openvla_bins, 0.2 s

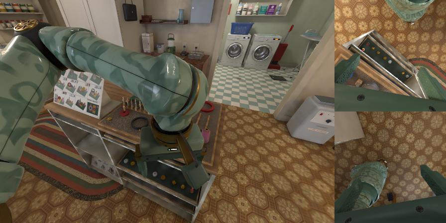R 447 174 161, 0 80 60, 91 25 -33, 110. L 7 134 299, 0 79 61, -99 6 -9, 110. Base. Camera 469, 0 -80 -60

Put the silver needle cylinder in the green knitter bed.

128 128 128 128 128 128 255 128 128 128 128 128 128 255 145 134 128
